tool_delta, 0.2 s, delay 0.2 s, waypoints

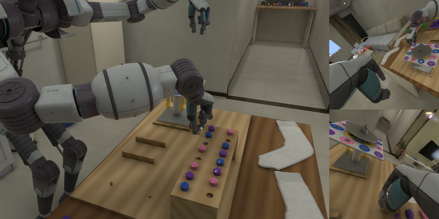R 119 472 790, 0 100 -1, 66 0 75, 12, tips 21 33 153, 23 78 155, 9 54 84. L 161 225 1294, 1 100 0, -63 1 78, 17, tips 22 -32 153, 23 -85 155, 9 -54 93. Base. Camera 571, 0 45 89, 100 1 0

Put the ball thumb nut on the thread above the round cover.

R535522385499501501488t502520494i503481493m500501495 L500500500500499500499t500500500i500500500m500500500 B500500500
